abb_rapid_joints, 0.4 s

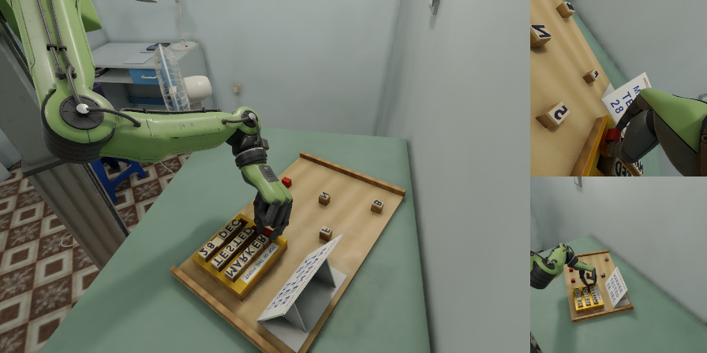R joints -24 50 98 -93 77, 231 -565 878, -44 -24 -86, 30 -95 11, 8, tips 15 30 124, 15 62 125, 7 45 62, -10 43 56. Torso joints 821. Base. Camera 46 -919 1361, 37 67 -64, 84 -54 -8
MoveAbsJ [-23.5,49.8,97.8,-92.5,77.1], vmax, fine, tool0;
g_MoveTo 8.0;
Set_thumb [14.9,30.3,123.5];
Set_index [15.4,61.8,124.9];
Set_middle [6.8,44.8,62.3];
Set_ring [-9.9,42.6,55.9];
Set_torso [821.3];
Set_base [0.0,0.0,0.0];

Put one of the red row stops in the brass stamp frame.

MoveAbsJ [-23.0,49.4,97.0,-91.8,76.6], vmax, fine, tool0;
g_MoveTo 0.0;
Set_thumb [16.9,45.0,118.9];
Set_index [17.7,46.3,119.4];
Set_middle [6.7,44.8,62.2];
Set_ring [-9.8,42.6,55.8];
